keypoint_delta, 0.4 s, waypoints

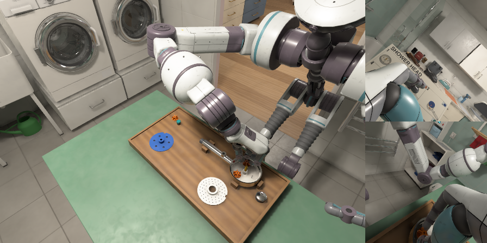R 188 621 416, 1 100 0, 93 0 -36, 5, tips 22 40 153, 24 75 155, 9 56 78. L 252 425 102, -94 19 27, 28 7 96, 119, tips 21 13 152, 30 -130 154, 6 -130 154. Camera 701, -3 71 70, 100 5 0

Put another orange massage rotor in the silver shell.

R500510499504500499494501503t501507498i501493498m500500500 L500500500
